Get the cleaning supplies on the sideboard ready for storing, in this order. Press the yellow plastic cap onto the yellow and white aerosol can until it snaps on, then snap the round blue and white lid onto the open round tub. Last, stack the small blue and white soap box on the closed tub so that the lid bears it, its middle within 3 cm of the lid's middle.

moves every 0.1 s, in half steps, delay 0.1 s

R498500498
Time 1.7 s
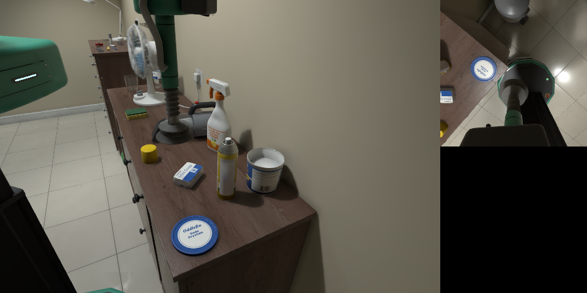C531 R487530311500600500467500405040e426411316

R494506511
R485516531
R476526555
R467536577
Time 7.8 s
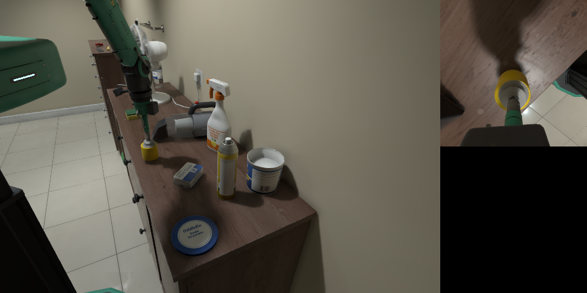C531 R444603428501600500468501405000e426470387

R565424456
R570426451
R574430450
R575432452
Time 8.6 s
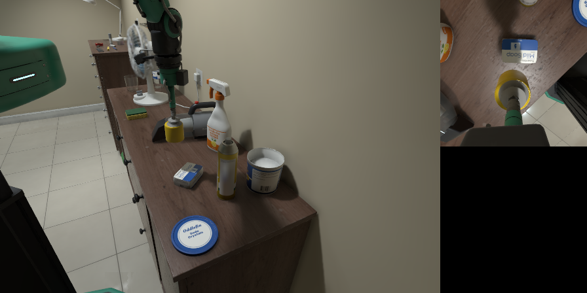C531 R472574408500600501468501405000e439445370

R576434449
R574434450
R577432451
R576434449
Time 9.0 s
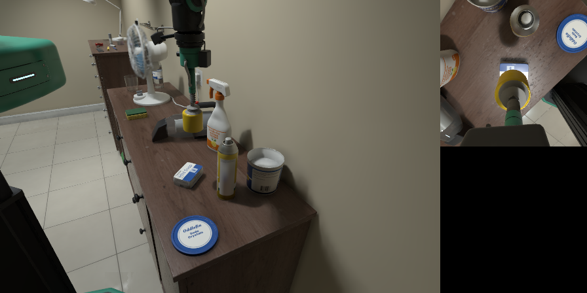C531 R489558396500600500468501405000e444436357

R578440447
R580452447
R573486452
R562524460
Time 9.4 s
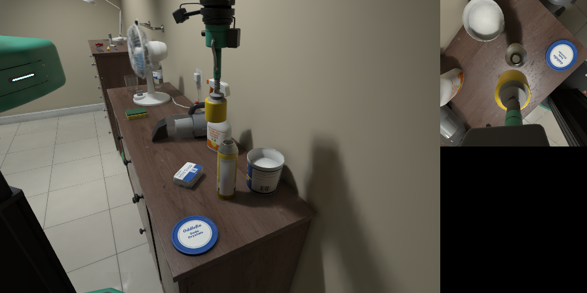C531 R505548386500600500468500405000e450435350

R538546475
R519546490
R504528499
R502510500
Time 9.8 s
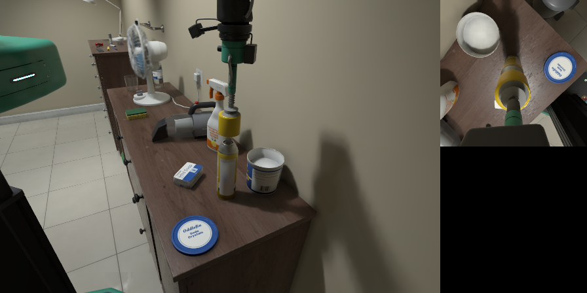C531 R509557383500600500468500405000e454441350

hold
hold
hold
hold
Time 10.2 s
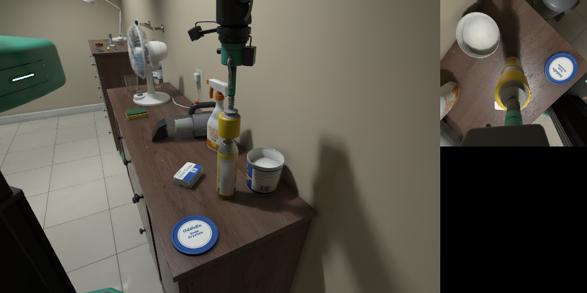C531 R509557382501600500468500405000e454441350

R502502500
hold
R502502500
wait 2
R502514500
R502530500
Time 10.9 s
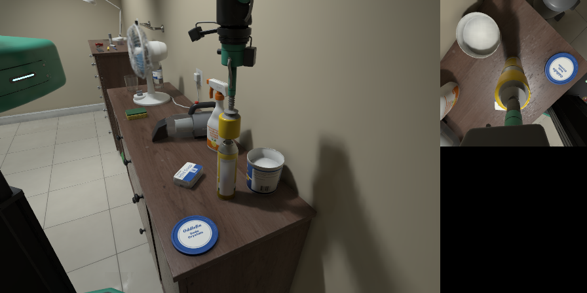C531 R510557383501600500468500405000e454441350

R500542500
R502540500
R502534500
R502524498
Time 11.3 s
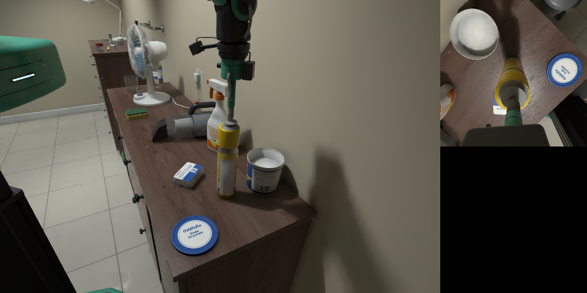C531 R509565383500600500468500405000e457445352

R499520496
R497520494500500502500
R495520495499500504500
R491528494
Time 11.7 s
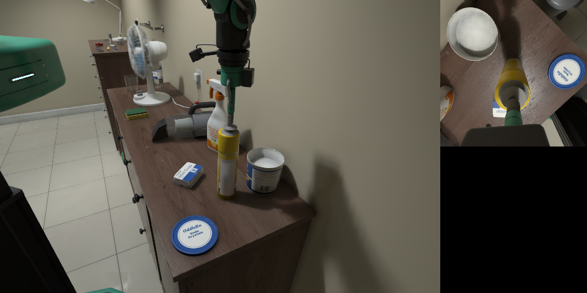C531 R509568383500600500468500405000e458448352

R488536492
R486542490497500507500
hold
hold
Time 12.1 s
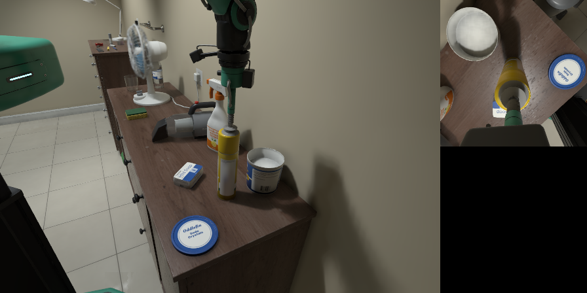C531 R510568383500600500468500405000e458449353

hold
hold
R491522494499500504500
R495508495500500502500
R500498498
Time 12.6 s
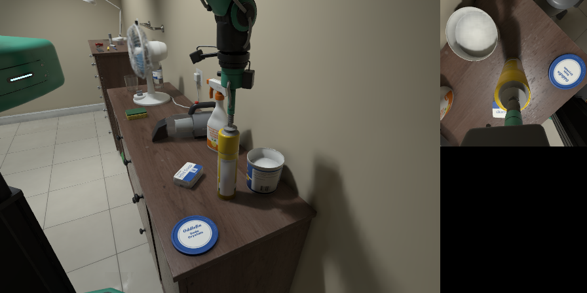C531 R509569382500600500468500405000e458448352

R502492500500500500500
hold
hold
R502494500
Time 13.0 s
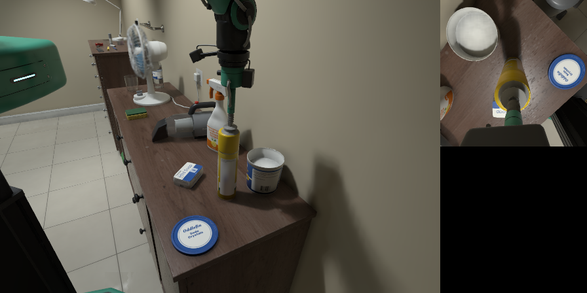C531 R509568383500600500468500405000e458448352

hold
R504498499
R502502498
R502504498
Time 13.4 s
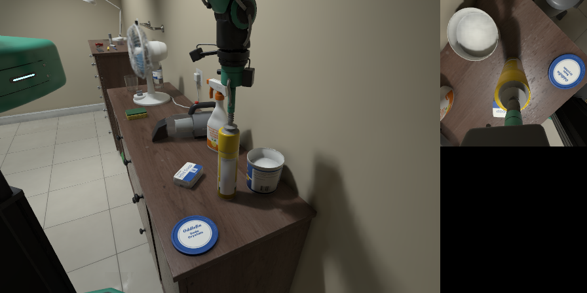C531 R510568383500600500468500405000e458447352

R502504498
R502502500500500500530
R500500498
R497500496
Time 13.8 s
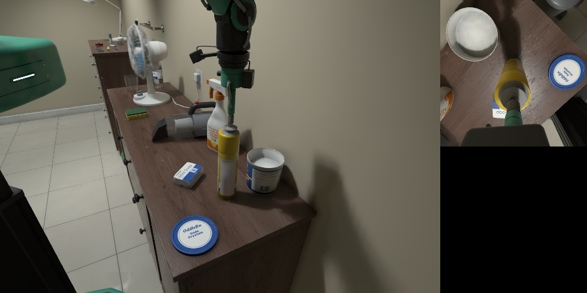C531 R509568383501600500468500405040e458448352

hold
R495502495
hold
hold
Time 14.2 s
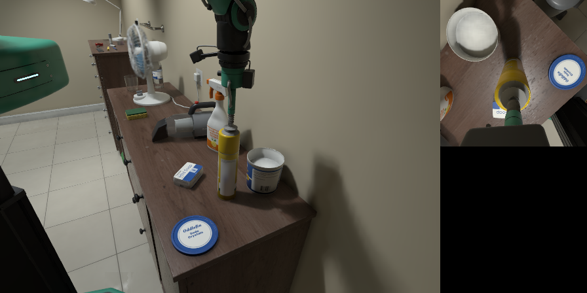C531 R510568383501600500468500405040e457447352

hold
hold
hold
R498480498
R497460496500498500500
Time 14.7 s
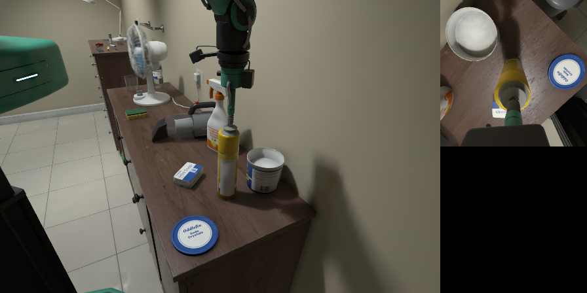C531 R509568382500600500468500405040e457447352

R494442487504488499500
R484442470506478499500
R475470450506470497500
R466510435506466497500
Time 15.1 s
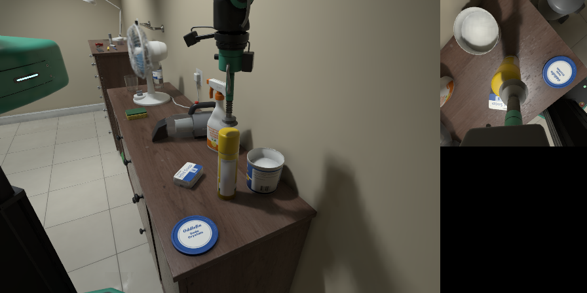C531 R508558379501600503479503402040e454439348

R465540431508464499500
R468550435508464499500
R468554435508464499500
R468554437508464497500
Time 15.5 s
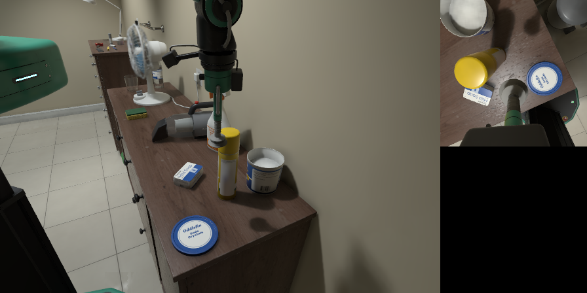C531 R500567363501600509507509401040e453436339

R468558437508464497500
R469560441506464497500
R474566446506464497500
R477570453508464497500
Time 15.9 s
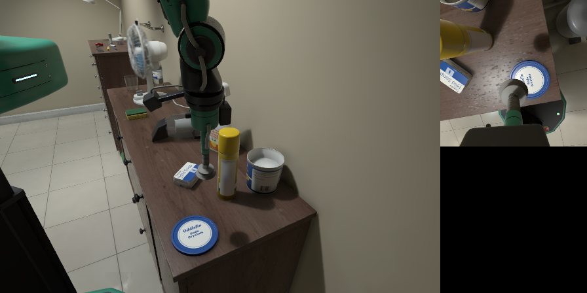C531 R494580351500599515532514406040e458442332

R478576459508464497500
R482578467508464497500
R485578476508466497500
R491572485506468497500e526568487
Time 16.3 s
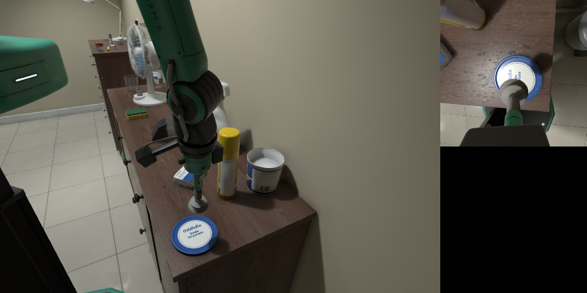C531 R490597344497598520554518418040e463456327

R494560491504474497500
R497544496504482497500
R500522498504490497500
hold
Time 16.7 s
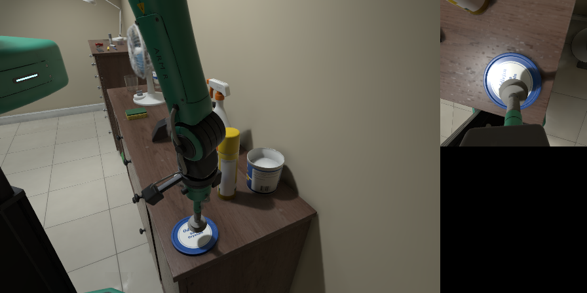C531 R490607343495597522566520427040e466465325

hold
hold
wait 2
R496498499
R494496499
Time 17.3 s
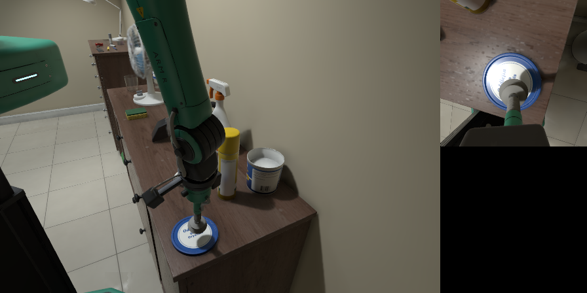C531 R490607343495597522566520427040e466465325

hold
hold
hold
R497516505
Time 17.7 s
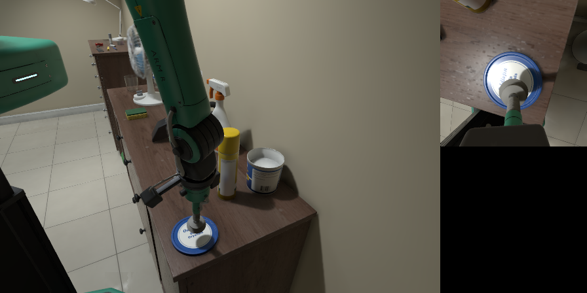C531 R489606343495597522566520427040e465465325

R494536511
R490550514
R494550513
R496542511
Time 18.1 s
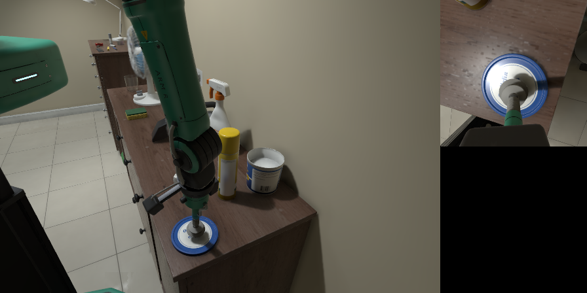C531 R488616346495597522566520427040e467473328

R498528509
R497516507
R496508503
hold
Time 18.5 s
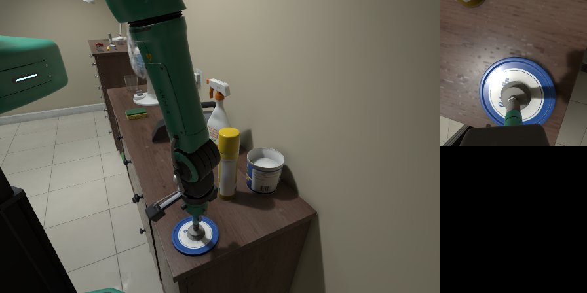C531 R488620348495597522566520427040e467477329

R498502498
R498502498500500500460
hold
hold
hold
